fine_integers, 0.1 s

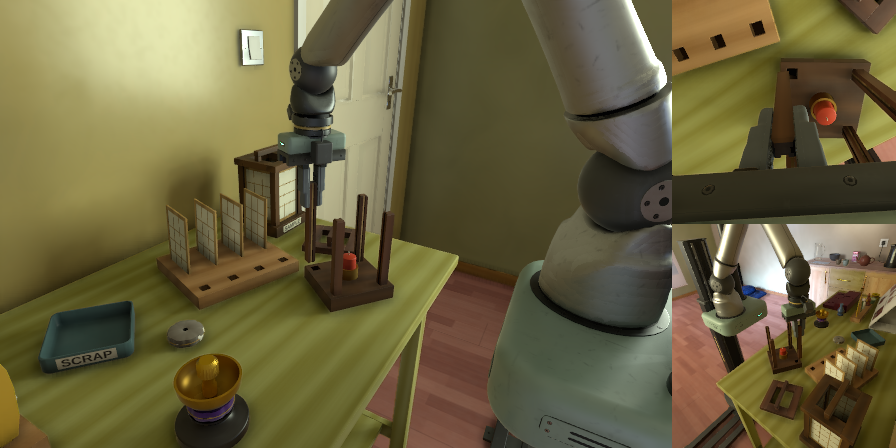R 506 -11 173, 0 0 -100, -50 -86 0, 15. Base. Camera 122 605 442, 43 -81 -40, -87 -49 4
50563,-1127,17299,30325,-8175,-15,1477,0,0,0

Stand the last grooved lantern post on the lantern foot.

49868,-1991,16180,29901,-9616,3,0,0,-19,0
